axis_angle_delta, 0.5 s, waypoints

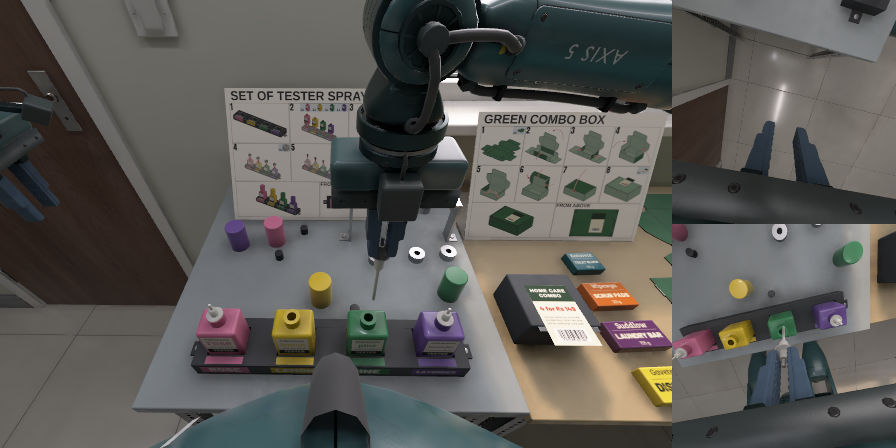R 331 -52 258, 0 -1 -100, 0 -100 1, 10. L 432 429 228, 0 -1 -100, -100 0 0, 23. Base. Head 0 45. Camera 111 0 506, 71 0 -70, 0 -100 0

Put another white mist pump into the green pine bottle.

right position: -1.2 0.7 -1.4; rotation: 0.89 0.33 0.33 0.5; gripper: 0.8
left position: 0.0 0.0 0.0; rotation: -0.34 -0.34 0.88 0.3
base: -0.1 0.0 0.0
